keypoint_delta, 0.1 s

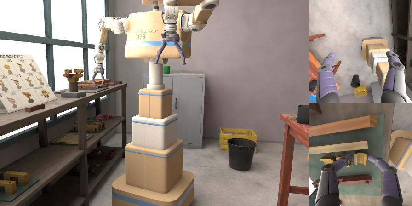R -470 219 2162, -8 100 2, 94 8 -33, 40, tips 0 -29 146, 0 28 146. L 77 12 1305, 0 100 0, -90 0 44, 126, tips 0 75 146, 0 -74 147. Base. Camera 1078, 0 17 99, 100 -1 0

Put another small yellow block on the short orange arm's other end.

R501506500501501500501501500t500500499i500500500 L501500500499500501499500501 B500500500
